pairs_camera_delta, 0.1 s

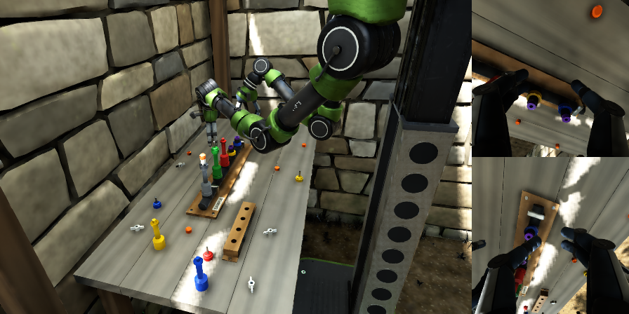R 53 -167 1339, 5 87 49, 99 -11 10, 30, tips 0 -23 145, 12 25 147, -12 24 147. L -99 -79 1289, 4 89 46, -7 -46 89, 66, tips 0 42 146, 12 -42 147, -12 -42 147. Base. Camera 1476, -5 -87 -50

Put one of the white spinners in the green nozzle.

R: position x=-64 y=-4 z=+12 rotation rx=+0.4 ry=-0.5 rz=-0.1 grip=-1 thumb thumb_x=+0 thumb_y=-1 thumb_z=+1 index index_x=+0 index_y=-2 index_z=-1 middle middle_x=+0 middle_y=-2 middle_z=-1 | L: position x=-37 y=+35 z=-49 rotation rx=+0.3 ry=-1.2 rz=-0.6 grip=-21 thumb thumb_x=+0 thumb_y=-12 thumb_z=+0 index index_x=+0 index_y=+12 index_z=+0 middle middle_x=+0 middle_y=+12 middle_z=+0 | base forward=+0 left=+0 turn_left=+0.0
